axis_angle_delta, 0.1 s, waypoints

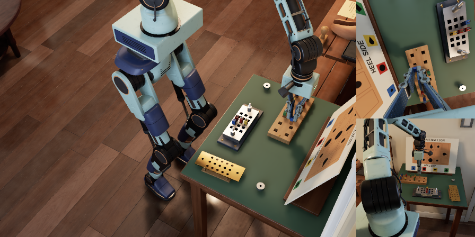R 582 18 76, 1 0 -100, -99 -11 -1, 9. Base. Camera 919 -888 1163, -45 47 -76, 77 63 -6

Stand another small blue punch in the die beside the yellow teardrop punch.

position: -5.9 -3.1 4.9; rotation: 0.86 0.51 -0.05 0.4; gripper: 0.0
base: 0.1 -0.1 0.0
